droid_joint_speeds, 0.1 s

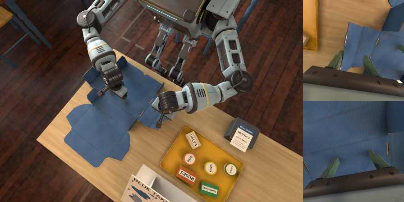R joints 115 9 -91 73 77 -84 68, 596 -16 16, 14 -1 -99, -6 -100 0, 90. L joints 113 45 -77 92 88 -94 44, 562 250 82, 1 -10 -100, -4 -99 9, 60. Torso joints 346. Base. Camera 776 349 946, -26 -20 -94, -54 84 -2

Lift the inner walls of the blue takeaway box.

[0.00, 0.00, 0.00, 0.00, 0.00, 0.00, 0.00, 0.18, 0.08, -0.26, 0.05, 0.02, 0.02, -0.12, 0.29, 0.45, 0.000, 0.000, 0.000, 0.00]
